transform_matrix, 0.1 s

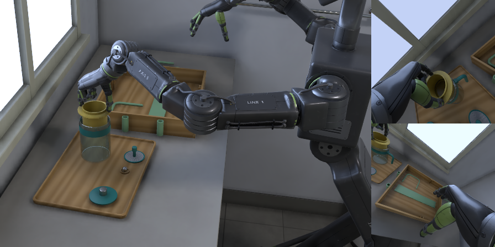R 447 -207 307, 0 0 -100, 100 0 0, 96, tips 15 -12 123, 21 106 124, 4 106 125, -13 107 122, -28 104 102. L 697 184 192, 0 0 -100, -100 -1 0, 50, tips 15 -2 124, 16 -89 125, 6 -45 63, -10 -43 56, -22 -41 51. Camera 117 1432 991, 20 -83 -53, -96 -27 6
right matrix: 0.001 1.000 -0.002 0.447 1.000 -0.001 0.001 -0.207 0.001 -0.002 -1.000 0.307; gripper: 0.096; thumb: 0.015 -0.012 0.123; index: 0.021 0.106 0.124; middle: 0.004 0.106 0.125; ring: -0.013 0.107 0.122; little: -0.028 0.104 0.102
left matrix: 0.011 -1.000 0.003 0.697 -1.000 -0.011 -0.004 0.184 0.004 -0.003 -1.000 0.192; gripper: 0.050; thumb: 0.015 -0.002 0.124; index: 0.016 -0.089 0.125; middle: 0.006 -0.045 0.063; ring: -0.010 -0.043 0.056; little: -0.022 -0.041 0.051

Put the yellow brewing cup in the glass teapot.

left matrix: 0.012 -1.000 0.005 0.697 -1.000 -0.012 -0.004 0.184 0.004 -0.005 -1.000 0.166; gripper: 0.034; thumb: 0.016 -0.020 0.124; index: 0.016 -0.073 0.125; ring: -0.011 -0.042 0.056
